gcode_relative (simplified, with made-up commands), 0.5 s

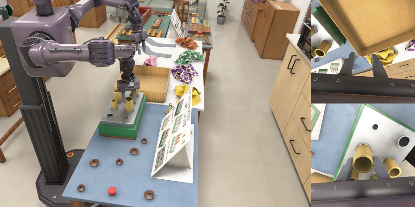R 424 -50 180, 0 0 -100, -93 -36 0, 44. L 483 307 306, 20 -17 -96, 66 76 0, 36. Base. Camera 537 -1143 937, 2 81 -58, 100 -1 3

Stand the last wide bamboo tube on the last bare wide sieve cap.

T1 G91 G1 X-0.7 Y0.1 Z-5.4 A0.0 B0.0 C0.0 S54.6
